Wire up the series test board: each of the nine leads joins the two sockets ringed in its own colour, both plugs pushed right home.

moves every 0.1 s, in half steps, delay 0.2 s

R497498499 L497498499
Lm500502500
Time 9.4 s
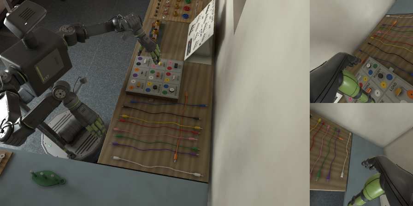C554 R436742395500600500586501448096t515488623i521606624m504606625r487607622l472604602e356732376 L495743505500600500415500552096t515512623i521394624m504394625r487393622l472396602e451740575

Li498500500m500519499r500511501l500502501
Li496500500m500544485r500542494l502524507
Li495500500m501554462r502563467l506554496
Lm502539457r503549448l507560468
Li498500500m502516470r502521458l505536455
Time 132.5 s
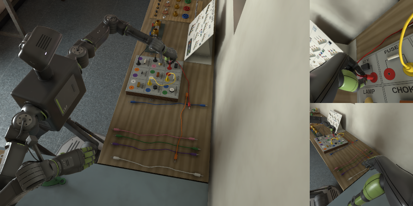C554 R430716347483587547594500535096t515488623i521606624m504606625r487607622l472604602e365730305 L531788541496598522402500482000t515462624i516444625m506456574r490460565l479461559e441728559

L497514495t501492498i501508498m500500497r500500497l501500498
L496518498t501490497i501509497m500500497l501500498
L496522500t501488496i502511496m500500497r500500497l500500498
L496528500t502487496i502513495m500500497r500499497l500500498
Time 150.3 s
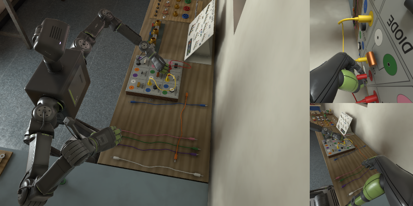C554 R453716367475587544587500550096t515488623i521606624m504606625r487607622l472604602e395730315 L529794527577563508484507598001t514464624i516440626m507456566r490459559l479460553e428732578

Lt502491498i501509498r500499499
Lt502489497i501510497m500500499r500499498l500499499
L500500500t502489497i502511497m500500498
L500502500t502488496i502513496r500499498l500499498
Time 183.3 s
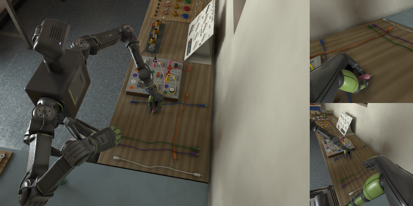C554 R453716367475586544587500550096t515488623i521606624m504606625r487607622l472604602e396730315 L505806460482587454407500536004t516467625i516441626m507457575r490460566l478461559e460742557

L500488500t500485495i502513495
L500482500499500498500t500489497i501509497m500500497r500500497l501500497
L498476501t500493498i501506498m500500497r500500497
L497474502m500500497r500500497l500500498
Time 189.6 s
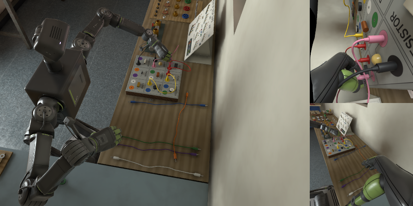C554 R453716367475587544587500550096t515488623i521606624m504606625r487607622l472604602e396730315 L533792553576565508483507598002t514466625i516441626m506456566r490458558l479460553e427730578

L499500498t502488496i502512496m500499498r500500499l500499499
Lt502487496i502513495r500499498
L500502500t502485496i502515495m500499498l500499499
Lt502485495
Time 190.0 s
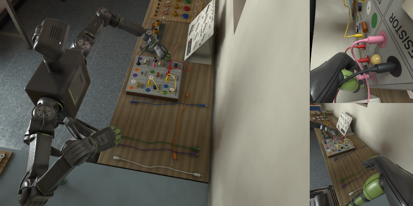C554 R452716367475587544587500550096t515488623i521606624m504606625r487607622l472604602e396730315 L532792553576564508483507598002t514465625i516442626m506456565r490458558l479459553e426730578

Lr500500499l500500499
hold
hold
L500502500508500502500
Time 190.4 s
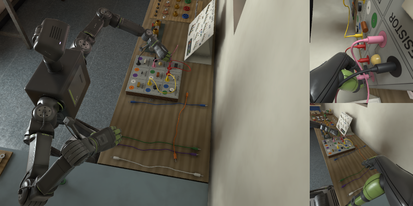C554 R452716367475587544587500550096t515488623i521606624m504606625r487607622l472604602e396730315 L533792553576564508483507598002t514465625i516442626m506455563r490457557l478458551e427731578

L500504500517500504500t503485495i503516494
L498504501513500501500
L499506503506500501500
hold
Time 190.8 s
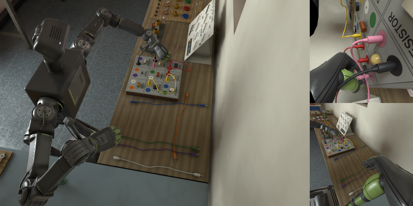C554 R452716367475587544587500550096t515488623i521606624m504606625r487607622l472604602e396730315 L533792553575565512483501599002t514465625i516441626m506455563r490457556l478458551e427731578

hold
hold
L499506506t503482494i503518493
Lt503480493i504521492
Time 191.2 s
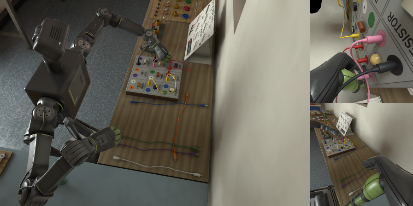C554 R452716367475587544587500550096t515488623i521606624m504606625r487607622l472604602e396730315 L533792553575565513484499599002t514465625i516442626m506455563r490457556l478458551e427731578

L497508507t503479493
Li501522491
L498506508t504481493
hold
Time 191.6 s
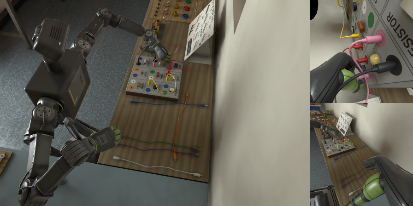C554 R452716367475586544587500550096t515488623i521606624m504606625r487607622l472604602e396730315 L533793553575565513484499599000t513463624i524442627m506455563r490457556l478458551e427731578

Li490514494
hold
hold
Li500506497
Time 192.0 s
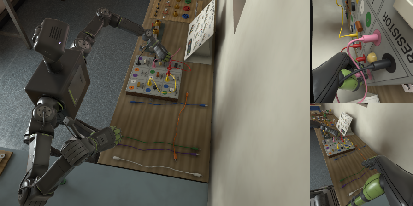C554 R453716368475587543587500550096t515488623i521606624m504606625r487607622l472604602e396730315 L532794555575565514483499599000t511454621i520457621m506455563r490457556l478458551e427731578

hold
hold
hold
hold
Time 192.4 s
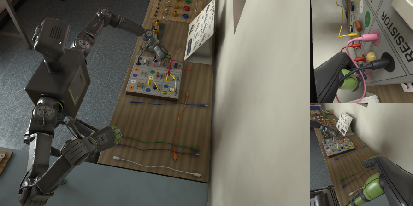C554 R453716368475587544587500550096t515488623i521606624m504606625r487607622l472604602e396730315 L532794555575565514483499599000t509454621i519458621m506455563r490457556l478458551e427731578

L499494498
L497492502
hold
hold
hold
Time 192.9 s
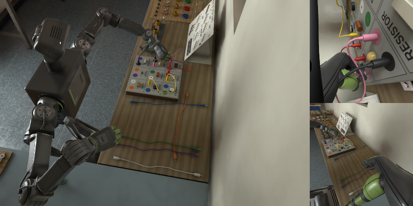C554 R453716368475587544587500550096t515488623i521606624m504606625r487607622l472604602e396730315 L532793555575565513483499599000t509453621i519458621m506455563r490457556l478458551e426730578

L492496503
L487496506
L479494501t507493498i500503498
L476494496t507499501i499498501
L483494496t507501501i499497501
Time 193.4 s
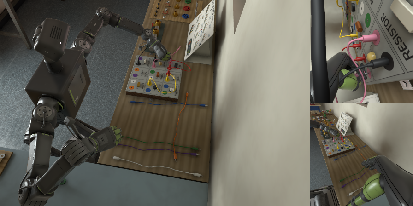C554 R453716368475587544587500550096t515488623i521606624m504606625r487607622l472604602e396730315 L531793556575565513483499599000t509453621i519457621m506455563r490457556l478458551e425730579

Lt507498500i499499500
Lt508496499i500502499
Lt508494499i500504499
Lt508492498i501505498
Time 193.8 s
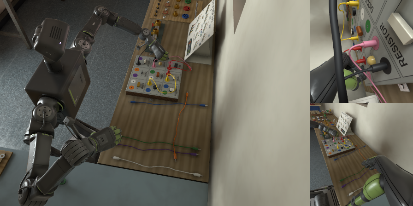C554 R453716368475587544587500550096t515488623i521606624m504606625r487607622l472604602e396730315 L528793555575565513483499599000t508453621i518456622m506455563r490457556l478458551e423728579

Lt508490497i501507497
Lt508489496i501508496
L499494498499500503500t508491496
L498480497497500514500t507499499i499500499m500501503r500501502l500501501
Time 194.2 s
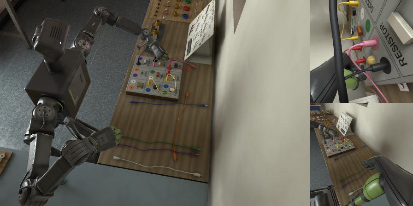C554 R453716368475587544587500550096t515488623i521606624m504606625r487607622l472604602e396730315 L528793555575565513483499599000t508452621i518456622m506455563r490457556l478458551e423728579

L496466498496500524500t505514503i496486503m500500506r500501504l501501503
L496460500495500529500t504522504i495477504m500501510r500502505l501502507
L496458500494500532500t506521504i497477504m500501508r500501504
L497456499495498534500i497480504
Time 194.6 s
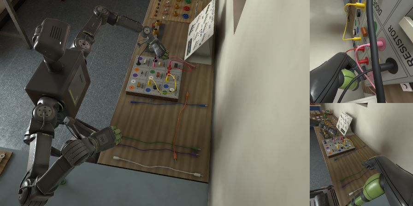C554 R453716368475587544587500550096t515488623i521606624m504606625r487607622l472604602e396730315 L527789555568572512484499599000t509452620i519456621m506455566r490458558l478459552e423728579

L500458500495498534500r500500502l500500502
L500458500494500535500r500500502l500500502
L500458500494500535500r500500502
L499460498494498532500r500500502
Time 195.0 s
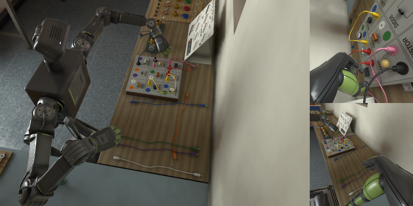C554 R453716368475587544587500550096t515488623i521606624m504606625r487607622l472604602e396730315 L526781555549587509484499599013t515473624i516433625m506456574r490459563l479461558e428729578

L499462498496498531500
L499468498497500525500r500501501
L499474498497500518500
L499486498499500510500
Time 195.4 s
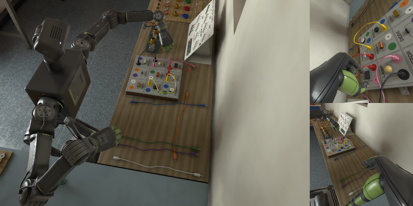C554 R453716368475587544587500550096t515488623i521606624m504606625r487607622l472604602e396730315 L525772555523597504483500599014t515474624i516433625m506456574r490459565l478461560e442732572

L497494499
hold
hold
L499494506499484498500
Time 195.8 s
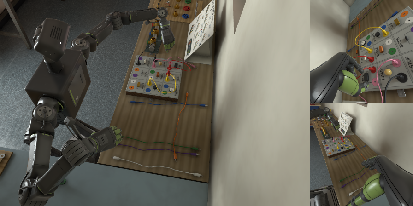C554 R453716368475587544587500550096t515488623i521606624m504606625r487607622l472604602e396730315 L525770555517599503483500599014t515474624i516433625m506456574r490460566l478461560e444732571

L498492511498468497500
L494490513500464496500
L494488513500464496500
L497488514500464496500
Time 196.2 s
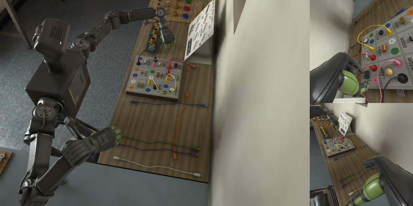C554 R453716368475586544587500550096t515488623i521606624m504606625r487607622l472604602e396730315 L525769556517598504471501596014t515474624i516433625m506456574r490460566l478461560e440731573

L497490514500464496500
L496490512500462496500
L496490512500462496500
L497490514501464494500
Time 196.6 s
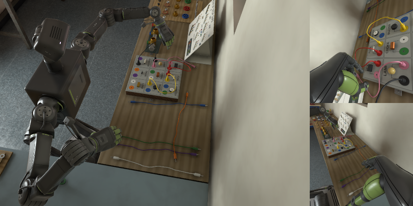C554 R453716368475587544587500550096t515488623i521606624m504606625r487607622l472604602e396730315 L525767559518598509446502584014t515474624i516433625m506456574r490460566l478461560e432729577

L497490514502464496500
L497490514501464497500
L497490514502462496500
L497492514502462496500
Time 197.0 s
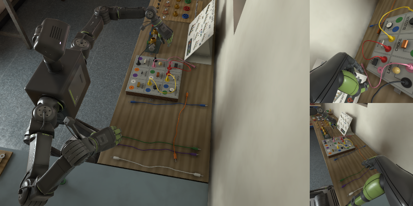C554 R453716368475587544587500550096t515488623i521606624m504606625r487607622l472604602e396730315 L524766563518597515425504566014t515474624i516433625m506456574r490460566l478461560e426727579

L496492512501464494500
L497490514502464496500
L497492514502462496500
L499494513502462496500
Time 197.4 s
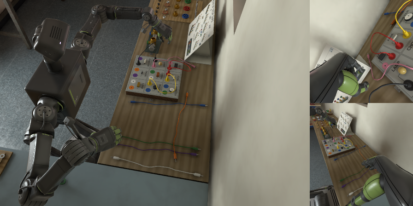C554 R453716368475587544587500550096t515488623i521606624m504606625r487607622l472604602e396730315 L524764566516597521410506542014t515474624i516433625m506456574r490460566l478461560e422725580

L497492514503464498500
L497492514502464499500
L499494513502462496500
L500494514503462498500
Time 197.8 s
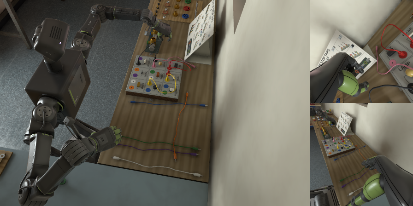C554 R453716368475587544587500550096t515488623i521606624m504606625r487607622l472604602e396730315 L523763570511596527401507515014t515474624i516433625m506456574r490460566l478461560e421725580

L497494514503464498500
L498494515503462498500
L498494515504462500500
L498494515504464500500
